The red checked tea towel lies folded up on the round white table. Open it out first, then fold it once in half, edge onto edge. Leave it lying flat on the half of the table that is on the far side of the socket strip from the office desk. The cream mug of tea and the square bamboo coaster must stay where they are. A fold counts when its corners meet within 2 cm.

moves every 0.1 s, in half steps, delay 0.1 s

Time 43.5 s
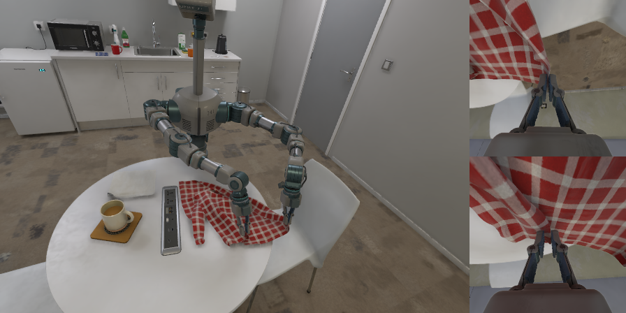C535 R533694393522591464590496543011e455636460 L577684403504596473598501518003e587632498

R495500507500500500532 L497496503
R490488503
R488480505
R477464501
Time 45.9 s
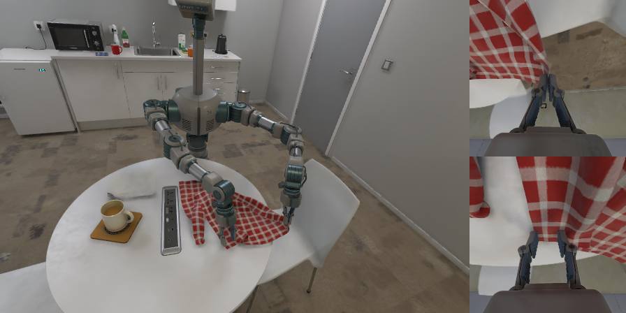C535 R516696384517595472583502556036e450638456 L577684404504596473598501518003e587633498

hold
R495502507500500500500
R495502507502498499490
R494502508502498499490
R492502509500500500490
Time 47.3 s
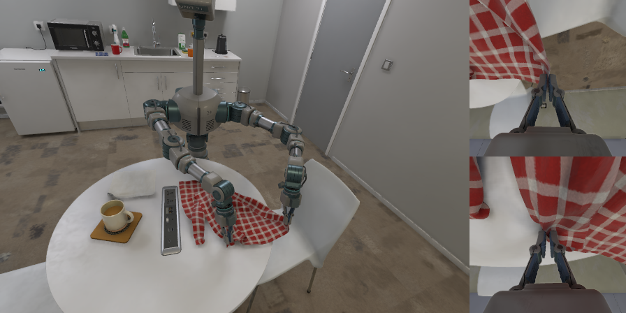C535 R516696385518595473583501556006e449638456 L577684404504596473598501518003e587633498

hold
R495502507500500500513
R495502507500500500533
hold
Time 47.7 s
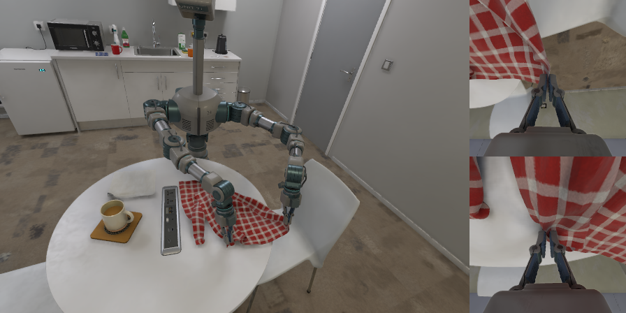C535 R516696385518595473583501556008e449638456 L577684404504596473598501518003e587633498

R495500507
R495482507
R494466505
R494470505
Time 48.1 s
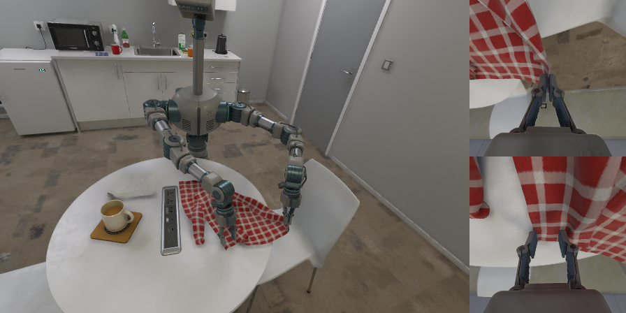C535 R516695385518595473583501556040e449637456 L577685403504596473598501518003e587633498

hold
hold
hold
hold
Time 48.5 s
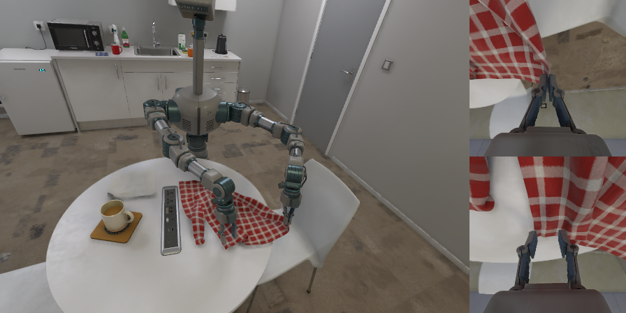C535 R516692385518595473583501556040e449635456 L577684403504596473598501518003e587633498

R494494508
R491494511
hold
hold
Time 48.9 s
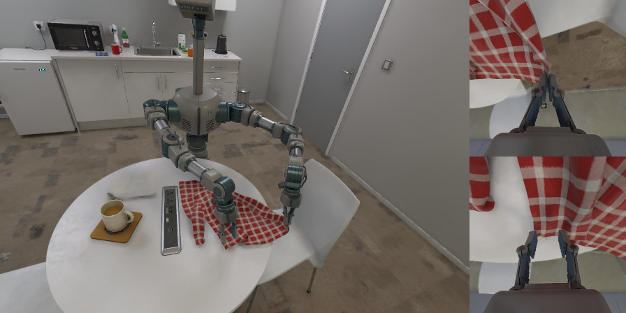C535 R516692385517595473583501556040e446635455 L577684404504596473598501518003e587633498

hold
R502508509497500500500
R505518509
R502520509
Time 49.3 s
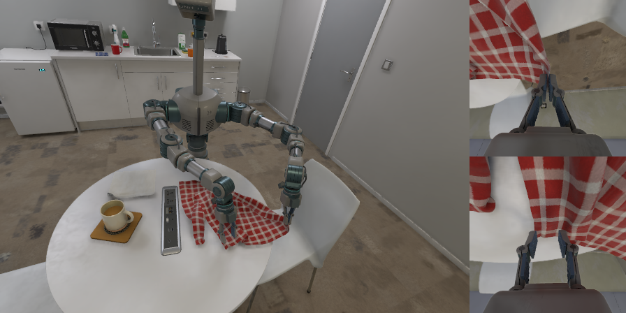C535 R516693385518594472583501556040e447635455 L577684404504596473598501518003e587633498

R498514507499500498500
R495508507
hold
hold
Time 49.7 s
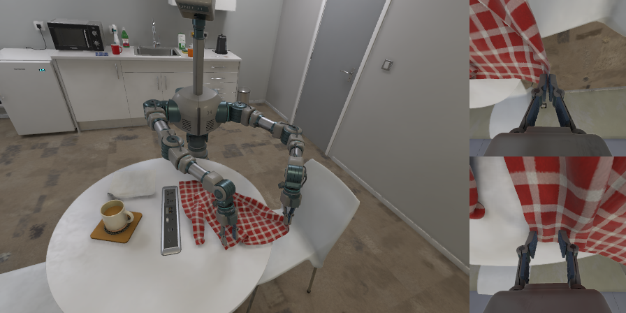C535 R517696386518594471583501556040e447638455 L577684404504596473598501518003e587633498

hold
hold
R494500505502500499490
R495500507502500499490
R494502508500500500490
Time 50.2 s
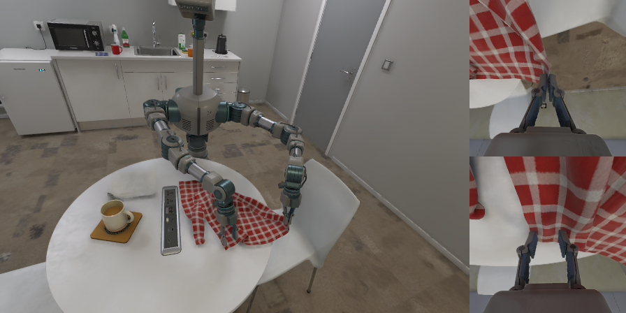C535 R517696386519594472583500556040e447638455 L577685404504596473598501518003e587633498

R495502507500500500490
R495502504500500500490
R495502507500498500490
R494502508500500500490
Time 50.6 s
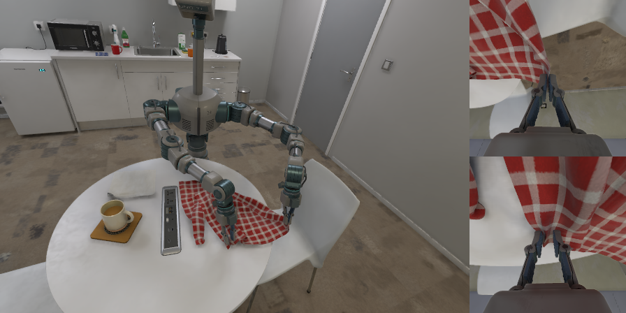C535 R517696386519594472583501556020e447638455 L577684404504596473598501518003e587633498

R494502505500500500494
R494502505500500500495
hold
hold
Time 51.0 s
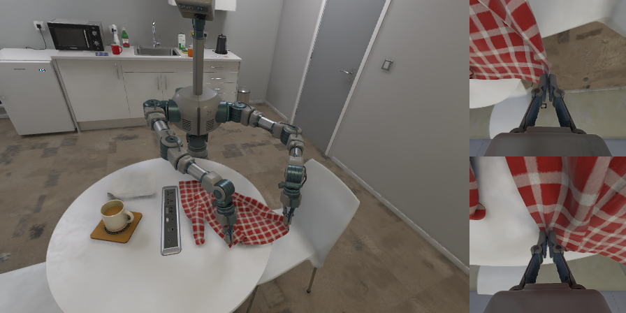C535 R517696386519594471582501557003e446638455 L577685404504596473598501518003e587633498

R489480515502506499500 L484482506499500498500
R482456525502514499500 L469466510496500498500
R473424533499524498500 L455448515493500498500
R467406541499530498500 L446438520493500498500
